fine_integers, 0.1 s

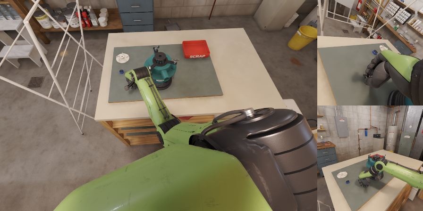R 604 -74 31, 3 1 -100, 98 21 4, 16, tips 15 27 124, 24 56 126, 6 59 125, -10 42 56. Base. Head -24 63. Camera 108 -26 695, 41 -18 -89, -40 -92 0
60391,-7425,3061,19653,24235,456,1595,1507,2689,12400,2391,5631,12586,606,5938,12530,-981,4199,5615,0,0,0,-4141,11012

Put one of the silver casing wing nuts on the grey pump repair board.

60303,-7393,4952,19549,24322,458,4162,1507,1589,12399,2391,7431,12486,606,7438,12530,-981,4099,6115,-6,0,-3,-4136,11010
